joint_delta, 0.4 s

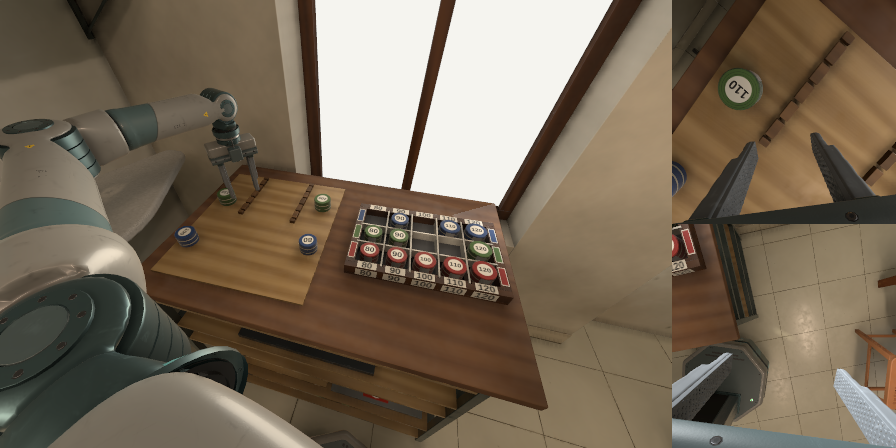R joints -26 130 34 119 -57 75 -134, 473 -338 284, 0 0 -100, 0 -100 0, 128. L joints 91 81 -94 83 -89 87 -110, 510 674 85, 0 -1 -100, 92 -38 1, 67. Torso joints 649. Base. Head 35 43. Camera 121 48 579, 59 41 -69, 57 -82 0

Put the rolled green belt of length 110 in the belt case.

R500501499500500499499500 L503500489350506493332500 B500500500
